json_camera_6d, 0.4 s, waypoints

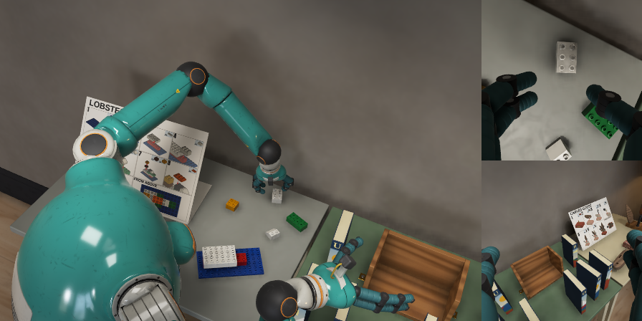R 260 209 1127, 85 -12 52, 46 65 -60, 126, tips 0 -75 146, 12 74 147, -12 74 147. L 103 86 1899, 11 47 88, 99 1 -13, 51, tips 0 34 145, 12 -33 147, -12 -33 147. Base. Camera 1439, 6 -73 -68
{"right": {"position": [0.260, 0.209, 1.127], "rotation": [0.266, -0.746, -0.610, 0.458, 0.655, -0.601], "gripper": 0.126, "thumb": [0.000, -0.075, 0.146], "index": [0.012, 0.074, 0.147], "middle": [-0.012, 0.074, 0.147]}, "left": {"position": [0.103, 0.086, 1.899], "rotation": [0.069, -0.883, 0.463, 0.992, 0.011, -0.126], "gripper": 0.051, "thumb": [0.000, 0.034, 0.145], "index": [0.012, -0.033, 0.147], "middle": [-0.012, -0.033, 0.147]}, "base": [0.000, 0.000, 0.000]}

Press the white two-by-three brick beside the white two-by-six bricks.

{"right": {"position": [0.260, 0.208, 1.126], "rotation": [0.264, -0.746, -0.611, 0.459, 0.654, -0.601], "gripper": 0.126, "thumb": [0.000, -0.075, 0.146], "index": [0.012, 0.074, 0.147], "middle": [-0.012, 0.074, 0.147]}, "left": {"position": [0.125, 0.085, 1.947], "rotation": [0.124, -0.933, 0.339, 0.992, 0.119, -0.038], "gripper": 0.052, "thumb": [0.000, 0.035, 0.145], "index": [0.012, -0.034, 0.147], "middle": [-0.012, -0.034, 0.147]}, "base": [0.000, 0.000, 0.000]}
